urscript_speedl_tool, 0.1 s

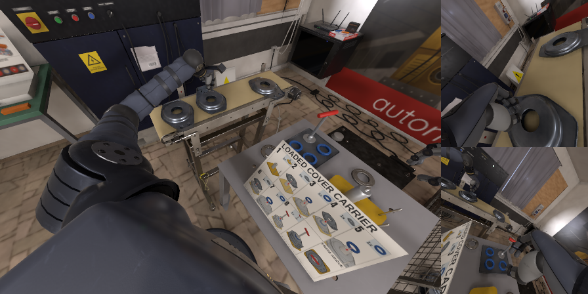R 462 307 160, -5 93 37, -11 -37 92, 22, tips 15 28 124, 24 65 125, 7 65 125, -10 40 66, -21 39 60. L -53 429 677, 3 99 12, -24 12 -96, 3, tips 15 -38 124, 23 -56 125, 6 -55 125, -10 -40 66, -21 -39 59. Base. Head 38 54. Camera 1399, 0 81 59, 100 0 0

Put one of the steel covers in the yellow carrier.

speedl(in_tool([0.000, 0.000, 0.000, 0.00, 0.00, 0.00]), a=5) # right
rq_move(197) # right
set_thumb([0.000, 0.000, 0.000]) # right
set_index([0.000, 0.000, 0.000]) # right
set_middle([0.000, 0.000, 0.000]) # right
set_ring([0.000, -0.001, 0.012]) # right
set_little([0.000, 0.000, 0.000]) # right
speedl(in_tool([0.003, 0.002, 0.066, 0.00, 0.00, 0.00]), a=5) # left
rq_move(247) # left
set_thumb([0.000, 0.000, 0.000]) # left
set_index([0.000, 0.000, 0.000]) # left
set_middle([0.000, 0.000, 0.000]) # left
set_ring([0.000, 0.000, 0.000]) # left
set_little([0.000, 0.000, 0.000]) # left
set_base([0.000, 0.000, 0.00])
set_head([0.00, 0.00])
